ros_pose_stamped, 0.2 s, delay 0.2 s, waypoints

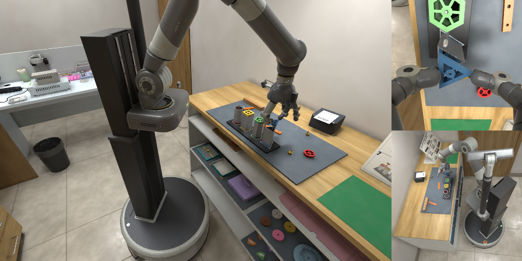R 569 69 146, 2 2 -100, 74 68 3, 36, tips 0 -32 158, 30 95 176, 0 28 160, -30 95 176. Base. Camera 406 -703 605, -20 79 -58, 97 23 -2
pose: {position: {x: 0.5689, y: 0.0694, z: 0.1465}, orientation: {x: 0.402, y: 0.915, z: 0.012, w: 0.008}}
gripper: {position: 0.0363}
thumb: {thumb_x: 0.0000, thumb_y: -0.0319, thumb_z: 0.1580}
index: {index_x: 0.0303, index_y: 0.0952, index_z: 0.1762}
middle: {middle_x: 0.0000, middle_y: 0.0277, middle_z: 0.1603}
ring: {ring_x: -0.0303, ring_y: 0.0952, ring_z: 0.1758}
base: {forward: 0.0000, left: 0.0000, turn_left: 0.000}

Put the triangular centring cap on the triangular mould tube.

pose: {position: {x: 0.5675, y: 0.0683, z: 0.1338}, orientation: {x: 0.402, y: 0.915, z: 0.008, w: 0.006}}
gripper: {position: 0.0217}
thumb: {thumb_x: 0.0000, thumb_y: -0.0250, thumb_z: 0.1549}
index: {index_x: 0.0303, index_y: 0.0956, index_z: 0.1762}
middle: {middle_x: 0.0000, middle_y: 0.0173, middle_z: 0.1564}
ring: {ring_x: -0.0303, ring_y: 0.0960, ring_z: 0.1756}
